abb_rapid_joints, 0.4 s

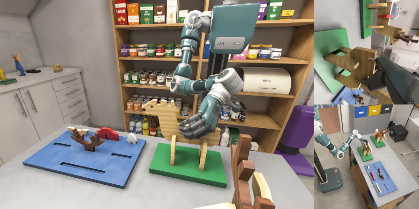R joints 22 8 -36 98 -31 -93 -5, 555 -128 147, 7 -77 -63, 96 21 -16, 7, tips 16 35 124, 21 59 125, 4 56 125, -12 52 121, -28 54 110. Torso joints 829. Base. Camera 959 -106 425, -87 -27 -41, -29 96 0
MoveAbsJ [22.3,7.6,-36.4,98.0,-31.3,-93.0,-5.3], vmax, fine, tool0;
g_MoveTo 6.6;
Set_thumb [15.6,35.5,124.0];
Set_index [21.1,58.7,125.0];
Set_middle [4.0,55.5,125.2];
Set_ring [-12.2,52.2,121.0];
Set_little [-27.7,54.1,109.6];
Set_torso [829.1];
Set_base [0.0,0.0,0.0];

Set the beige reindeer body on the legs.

MoveAbsJ [22.1,7.6,-36.5,97.4,-31.5,-92.4,-4.8], vmax, fine, tool0;
g_MoveTo 0.0;
Set_thumb [13.0,54.5,116.9];
Set_index [20.4,47.6,120.9];
Set_middle [4.1,49.4,122.3];
Set_ring [-11.7,49.1,119.5];
Set_little [-27.7,54.0,109.7];
